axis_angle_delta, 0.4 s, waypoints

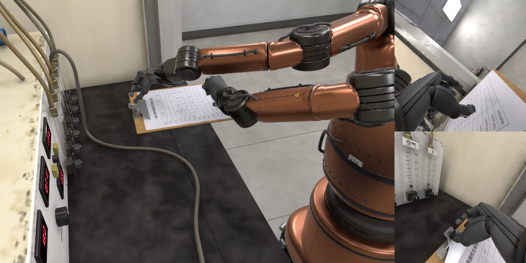R 748 -266 54, 58 0 -81, 20 -97 14, 10, tips 13 23 104, 13 55 105, 5 37 62, -8 34 56. L 528 -209 53, 6 -64 -76, -8 76 -65, 27, tips 13 -12 105, 13 -67 105, 5 -37 62, -9 -34 55. Camera 834 647 597, -23 -77 -60, -96 29 0

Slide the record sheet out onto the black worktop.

right position: 0.8 0.0 -1.9; gripper: 1.0; thumb: 0.0 0.0 -0.1; index: 0.0 0.0 0.0; middle: -0.1 0.0 0.0; ring: 0.0 0.0 0.0
left position: 0.1 0.1 -1.0; rotation: -0.01 0.03 1.00 0.5; gripper: 2.8; thumb: 0.0 0.0 0.0; index: 0.0 0.0 0.0; middle: 0.0 0.0 0.0; ring: 0.0 0.0 0.0
